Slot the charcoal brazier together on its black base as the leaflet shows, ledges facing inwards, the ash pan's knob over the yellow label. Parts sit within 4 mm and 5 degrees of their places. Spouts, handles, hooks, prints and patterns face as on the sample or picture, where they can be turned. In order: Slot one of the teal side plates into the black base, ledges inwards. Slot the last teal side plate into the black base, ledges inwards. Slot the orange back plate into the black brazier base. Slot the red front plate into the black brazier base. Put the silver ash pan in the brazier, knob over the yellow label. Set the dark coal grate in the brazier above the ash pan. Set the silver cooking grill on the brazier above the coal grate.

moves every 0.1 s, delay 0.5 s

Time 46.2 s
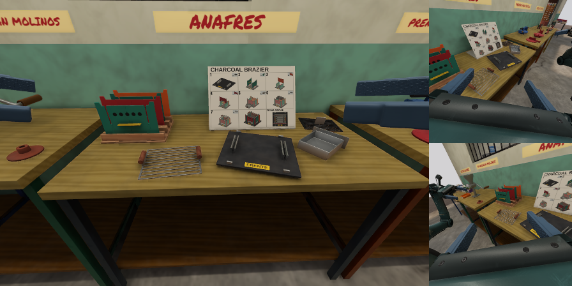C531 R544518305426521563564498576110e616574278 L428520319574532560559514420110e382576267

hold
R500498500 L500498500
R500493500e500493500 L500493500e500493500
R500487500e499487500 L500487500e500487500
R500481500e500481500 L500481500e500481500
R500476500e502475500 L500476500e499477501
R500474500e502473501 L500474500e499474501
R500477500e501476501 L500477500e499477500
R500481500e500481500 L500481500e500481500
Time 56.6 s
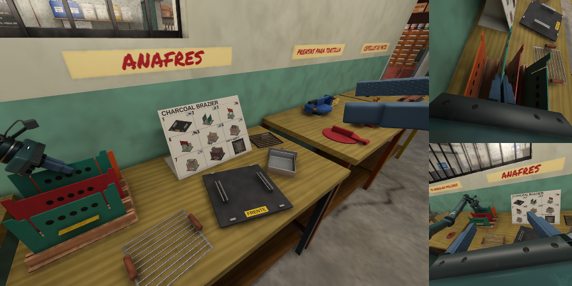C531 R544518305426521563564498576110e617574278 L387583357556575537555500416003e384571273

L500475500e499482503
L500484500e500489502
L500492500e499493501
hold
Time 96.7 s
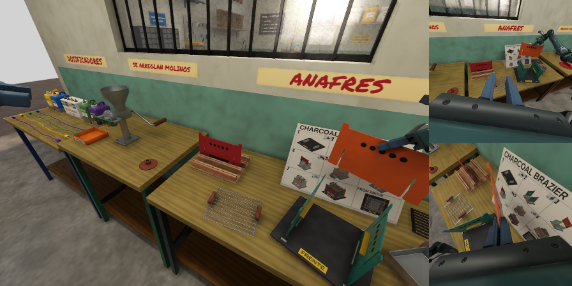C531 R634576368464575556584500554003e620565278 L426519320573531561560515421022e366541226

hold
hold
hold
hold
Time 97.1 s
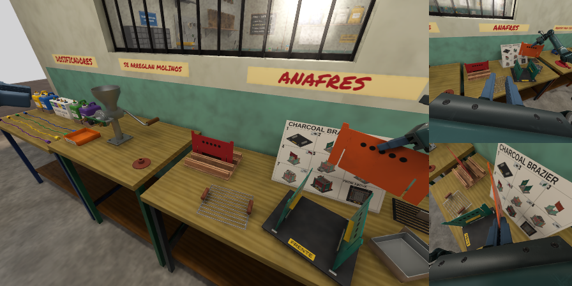C531 R634576368464575555584500554003e620565277 L426519320573531561560514421022e366541225

hold
R484495498500496500500
R467493497500492500500
R453495496501489500500
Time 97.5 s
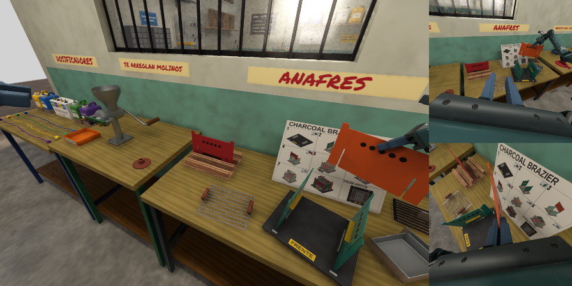C531 R634576368464575556584500554003e620565277 L426519320573531561560514421022e366541225

R448497496501487500500
R455502496500489501500
R467506497500492501500e493513502
R483507498501496500500
R494504499501498500500
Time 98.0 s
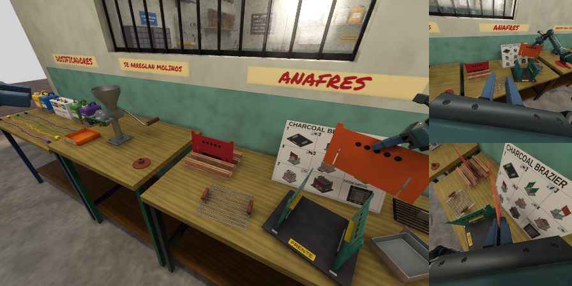C531 R625575367460575552580500561003e619569277 L426519320573531561560514421022e366541225

R500500499
R500498499500500500500
hold
hold
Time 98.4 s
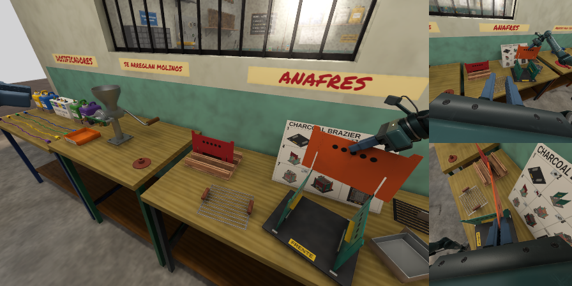C531 R607578366452575546570500572003e617574277 L426519320573531561560514421022e366541226

R502503497
R504509496
R503513497500499500500
R501514499
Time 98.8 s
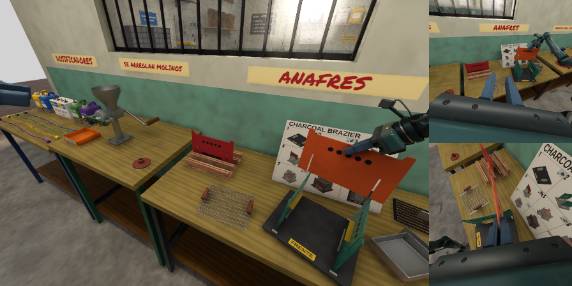C531 R607579366452575546569500572003e617574277 L426519320573531561560514421022e366541226

R499521499
R500527499
R500529498
R500526499
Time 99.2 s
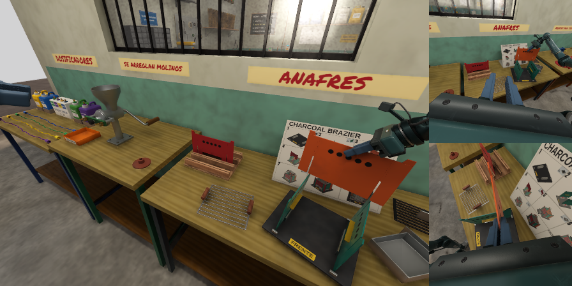C531 R608582365452575546569500572003e617576275 L426519320573531561560514421022e366541226

R500521499e495510497
R500515499
R499514499
R499516499
